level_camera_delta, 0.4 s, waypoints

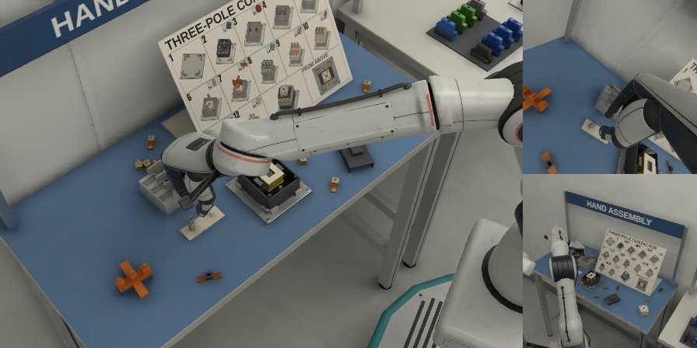R -130 1027 739, 1 100 0, -68 0 73, 8, tips 21 45 176, 22 87 178, 9 62 105, -14 57 93, -30 56 84. Base. Camera 1115, 0 79 62, 100 0 0

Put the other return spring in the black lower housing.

R491524493499500501500t500500500i500500500m500500500r500500500l500500500 B500500500
